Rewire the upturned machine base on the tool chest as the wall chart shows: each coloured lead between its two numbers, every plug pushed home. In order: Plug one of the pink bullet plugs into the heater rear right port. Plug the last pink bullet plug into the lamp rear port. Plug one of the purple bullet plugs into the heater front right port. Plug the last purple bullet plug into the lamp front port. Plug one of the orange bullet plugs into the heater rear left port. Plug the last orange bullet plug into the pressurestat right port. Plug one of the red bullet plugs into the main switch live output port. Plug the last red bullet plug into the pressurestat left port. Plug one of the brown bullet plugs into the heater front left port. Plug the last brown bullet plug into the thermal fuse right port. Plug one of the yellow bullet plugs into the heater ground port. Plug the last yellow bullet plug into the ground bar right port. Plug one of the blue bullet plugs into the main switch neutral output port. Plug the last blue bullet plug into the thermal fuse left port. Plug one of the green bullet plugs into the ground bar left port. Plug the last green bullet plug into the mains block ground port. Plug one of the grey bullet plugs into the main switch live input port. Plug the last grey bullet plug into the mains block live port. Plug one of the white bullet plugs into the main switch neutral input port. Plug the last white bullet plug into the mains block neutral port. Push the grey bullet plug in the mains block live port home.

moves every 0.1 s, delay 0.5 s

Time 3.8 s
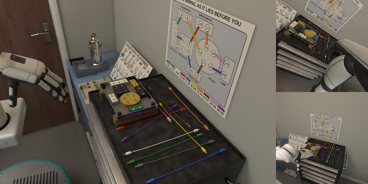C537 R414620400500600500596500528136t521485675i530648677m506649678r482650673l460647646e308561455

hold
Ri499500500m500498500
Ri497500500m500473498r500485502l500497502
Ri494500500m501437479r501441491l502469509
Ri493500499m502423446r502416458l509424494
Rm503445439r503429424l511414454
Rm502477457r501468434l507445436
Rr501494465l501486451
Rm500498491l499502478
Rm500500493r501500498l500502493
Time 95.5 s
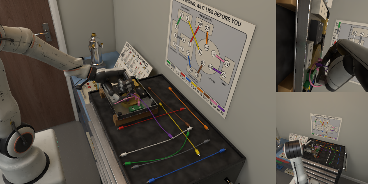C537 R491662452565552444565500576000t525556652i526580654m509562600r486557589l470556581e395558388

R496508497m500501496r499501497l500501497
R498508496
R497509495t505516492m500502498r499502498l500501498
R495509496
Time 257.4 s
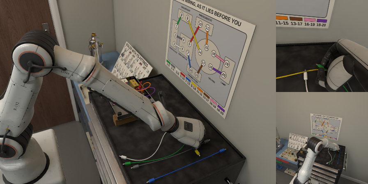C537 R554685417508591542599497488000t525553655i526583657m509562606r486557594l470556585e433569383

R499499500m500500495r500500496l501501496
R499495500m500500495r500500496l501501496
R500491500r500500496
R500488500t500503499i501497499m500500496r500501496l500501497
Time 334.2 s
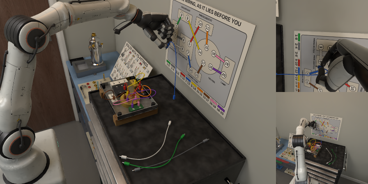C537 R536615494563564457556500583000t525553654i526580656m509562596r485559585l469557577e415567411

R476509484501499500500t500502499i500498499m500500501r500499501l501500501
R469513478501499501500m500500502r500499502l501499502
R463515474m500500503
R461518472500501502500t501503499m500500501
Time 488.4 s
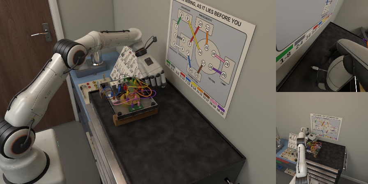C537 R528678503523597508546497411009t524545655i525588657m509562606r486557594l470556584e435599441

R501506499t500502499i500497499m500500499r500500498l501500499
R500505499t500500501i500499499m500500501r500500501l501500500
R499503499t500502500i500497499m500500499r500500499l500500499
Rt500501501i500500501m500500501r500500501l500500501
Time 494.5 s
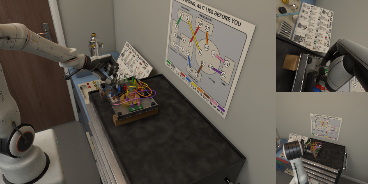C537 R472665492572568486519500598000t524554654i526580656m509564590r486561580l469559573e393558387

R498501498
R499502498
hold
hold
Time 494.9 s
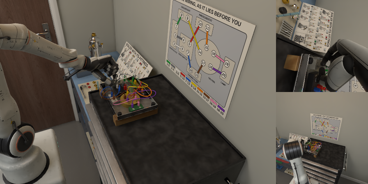C537 R471665492572568486519500598000t524554653i526580656m509564589r486561580l469560572e393558387

hold
hold
R498501497
hold
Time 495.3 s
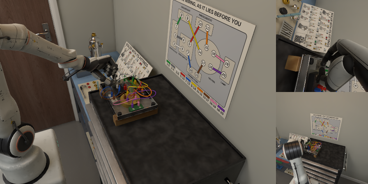C537 R471666492572568487519500598000t524554653i526580656m509564589r486561580l469560572e393558387

R498502497
R498502497
R498502497
hold
hold
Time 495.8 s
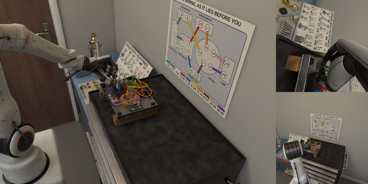C537 R471666492572568487519500598000t524554653i526580656m509564589r486561580l469560572e393558387

hold
R500502497t503510495i502487493m500500501l501499501
R500503497t503517492i503482489
R500504497t504518491i504481488
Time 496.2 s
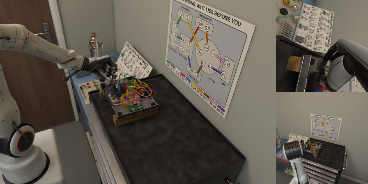C537 R470666492572568487519500598000t524555653i526580657m509564589r486561580l469560572e393558387

R499504497t502513494i501485492
R499504497t501504498i498493496
Rt501499500i500499500
Rt501498500i500501500
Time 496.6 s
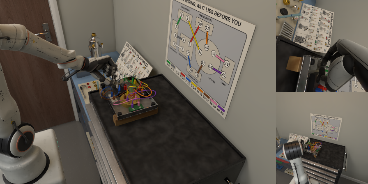C537 R470666492572568487519500598000t524555653i526580656m509564589r486561580l469559572e393558387

Rt501497500i499502500
Rt501497500i500502500
R501501498i500502500
Rt500499500
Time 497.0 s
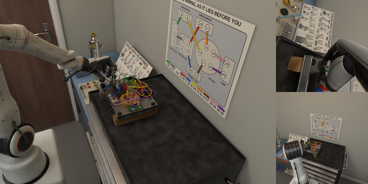C537 R470667492572568487518500598000t523555653i526581657m509564590r486561580l469559573e393558387

R501499498
R504490499
R506481500i500501501
R504484500m500499501r500499501l500500501
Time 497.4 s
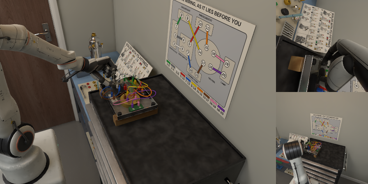C537 R470667491572568487518500598001t524551653i526583656m509564590r486561580l469559573e393558387

Rt500499501m500499507r500497504l500499502
Rm500497510r500499504l501497507
Rt500502502i500497500m500499514r500497513l501497511
Rt500504501i500495500l501498509
Rt500504500i500494499
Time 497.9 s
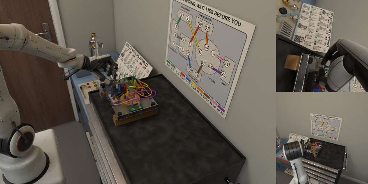C537 R471663491572568486519500598002t524551653i526584657m509564590r486561580l469559573e393558385

Rt500504500i500494500
Rt500499499i500499499
Rt501506497i501493496m500500498r500501498l501500499
Rt502513493i503486492m500499495r500500496l501501496
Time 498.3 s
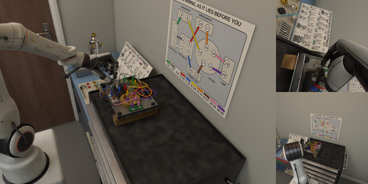C537 R471662491572568486519500598001t524550654i526584657m509561600r486559586l469556580e393558385

Rt503518491i504483490r500500496
Rt502513494i502487493m500500495r500500496l501501496
R500503499t502508497i501492496m500500495r500500496l500501497
R500506499t502505499i501495498r500500496l500500497
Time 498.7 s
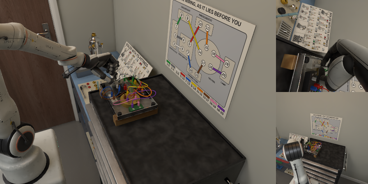C537 R471662491572568486519500598000t524554655i526580658m509562605r486557594l470555584e393558385

R501508498t502502500i501497499m500501497r499501497l500501498
R502510498t502500501i500498500m499501501r499501499l501500500
R501511498t502501500m499501502r499501501l500500502
R499509498m500500503r500500502
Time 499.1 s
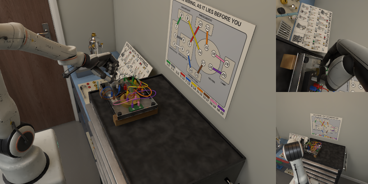C537 R471661491572568487519500598000t523558652i527575655m509561600r486557590l470556580e393558385

R499509496
R500509495
hold
R501508497t505502500i501495498
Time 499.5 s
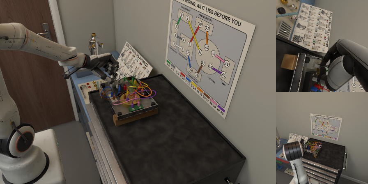C537 R472662492572568487518500598000t523558653i527576655m510562596r486557586l470557577e393558386

R501506497
R500504497t505504500i501494498r500501500
hold
R500504497
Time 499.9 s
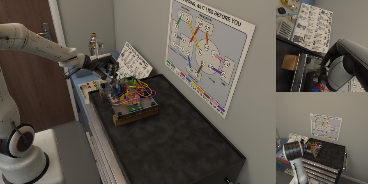C537 R472663492572569487518499598000t520558652i526577656m509562598r486558588l469557579e393558386

Ri501495498m500500499r500500499l501500499
Rt504501500i501497498
Rm499500500r499500500l501500500
Rt503499501i500500499m499500503r500500502l500499502
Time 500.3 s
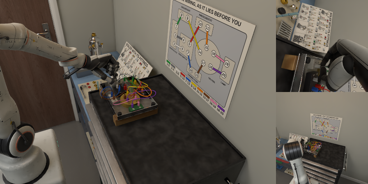C537 R472663492571569487518500598000t521558653i526577656m509562599r486558588l469557579e393558386

Rt503494502i499504500m500499504r500500503l501498504
Rt503491502i499507501m500500507r500500503l501498504
Rt504492502i499507501m500500503r500500503l500500503
Rt502494501i499505501m500501503r500500503l500500502
Rt500498500i499502500
Rr500499502
R499498499t500499500i500501500
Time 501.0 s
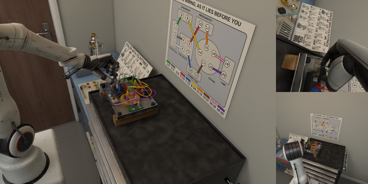C537 R472663492571569487519500598000t521556653i526578656m509562600r486558589l470556581e393558386

R498494499t500498500i500502500
R496490500
R492484501501500502500
R487480501501500504500
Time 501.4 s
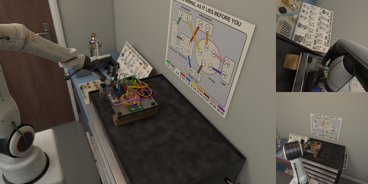C537 R472664491572568486519500598005t525547655i525586657m509562605r486558593l470555584e393558386

R483475502501500506500
R481474505501501507500t500501500i500499500
R486476511501505501500t500504499i500497499m500500499r500500499
R493479518500512494500t500502500i500498500m499500500r500501500
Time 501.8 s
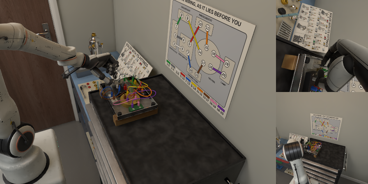C537 R470661492571569487519500598007t525546655i525587657m509562605r486557594l470555584e393558385

R499485519498519490500t500503499i500497499m500500499r500500499l500500499
R504489517497524489500t500500501i500499500m500500501r499500500l500501500
R507492514498527489500i499500500
R509494512499530490500i500501500r500500501l501500501
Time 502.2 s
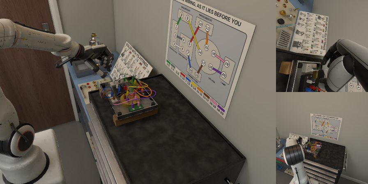C537 R463651494566574487520499598007t525546655i525587657m509562605r486557594l470555584e390558378

R510496511501533491500
R512498509504537493500
R512500507507538496500
R513501504510538498500
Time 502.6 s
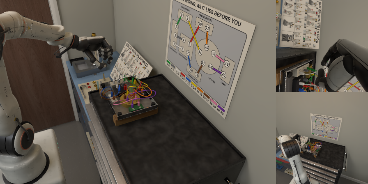C537 R463644500568565465548497588003t525549654i525585656m509562605r486557593l469556584e393559394

R514502502513537499500
R514503500515536501500
R513503498516535503500
R514504495517535505500
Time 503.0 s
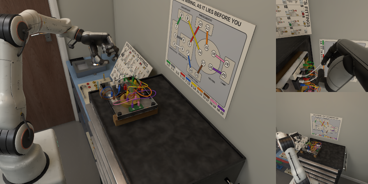C537 R466643503548562438584487552004t525548655i525586657m509562605r486557594l470555585e396569422

R515506492516534506500
R516510486513530507500
R516515481508525507500
R509519476500515505500
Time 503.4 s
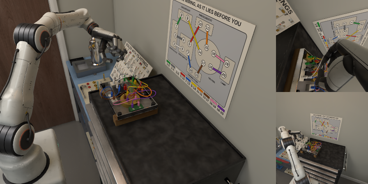C537 R469644505511577437599484497004t525548655i525586657m509562605r486557594l470555585e404583440

R501521475493506504500
R496521480492501504500
R497518488494500503500
R498511493496500501500i500499500
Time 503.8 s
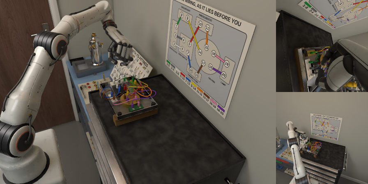C537 R473648503480588457589497454004t525548655i525586656m509562605r486557594l470555585e417593445

hold
R499500498
hold
hold
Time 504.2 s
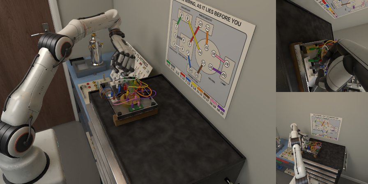C537 R474657494467583456581501442004t525548655i525586656m509562605r486557594l470555585e422594444

hold
R497509498t500501499
R495517497t500504498i500496498m500500498r500500498l500500498
R496513498t500505500i501495500m499500500r500500499l500500499
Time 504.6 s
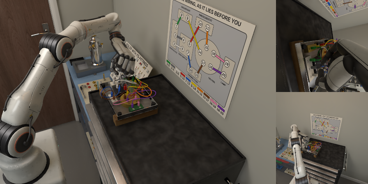C537 R474659493467582454581500442004t525548655i525586657m509562605r486557594l470555585e422595445

Rl500500501
Rt500503501i500496501m500500501r500500501l500500501
Rt500497500i500495500
Ri500494500
Rt501503498i501496498
